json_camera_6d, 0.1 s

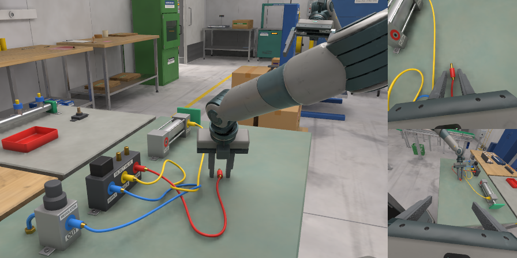R 402 -272 1258, -41 80 -44, -86 -19 47, 128. L 74 123 981, 1 66 75, 100 1 -2, 34. Camera 1310, 0 -94 -33
{"right": {"position": [0.402, -0.272, 1.258], "rotation": [-0.285, -0.575, -0.767, -0.864, -0.191, 0.465], "gripper": 0.128}, "left": {"position": [0.074, 0.123, 0.981], "rotation": [0.023, -0.754, 0.656, 1.000, 0.011, -0.022], "gripper": 0.034}}

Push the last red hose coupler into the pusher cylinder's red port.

{"right": {"position": [0.402, -0.272, 1.257], "rotation": [-0.287, -0.576, -0.766, -0.864, -0.190, 0.467], "gripper": 0.128}, "left": {"position": [0.074, 0.124, 0.981], "rotation": [0.022, -0.755, 0.656, 1.000, 0.010, -0.023], "gripper": 0.000}}
